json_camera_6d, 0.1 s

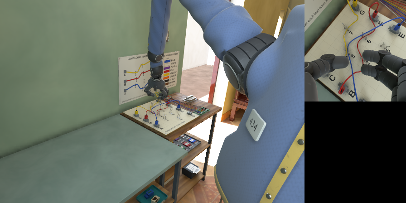R 27 -34 1407, 0 58 81, 97 19 -14, 22, tips 0 -23 158, 15 22 160, -15 22 160. Base. Camera 684, 5 -92 -40
{"arm": {"position": [0.027, -0.034, 1.407], "rotation": [0.230, -0.791, 0.567, 0.973, 0.185, -0.137], "gripper": 0.022, "thumb": [0.000, -0.023, 0.158], "index": [0.015, 0.022, 0.160], "middle": [-0.015, 0.022, 0.160]}, "base": [0.000, 0.000, 0.000]}

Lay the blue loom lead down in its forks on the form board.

{"arm": {"position": [0.021, -0.024, 1.443], "rotation": [0.462, -0.661, 0.591, 0.885, 0.299, -0.357], "gripper": 0.021, "thumb": [0.000, -0.024, 0.158], "index": [0.015, 0.021, 0.160], "middle": [-0.015, 0.021, 0.160]}, "base": [0.000, 0.000, 0.000]}
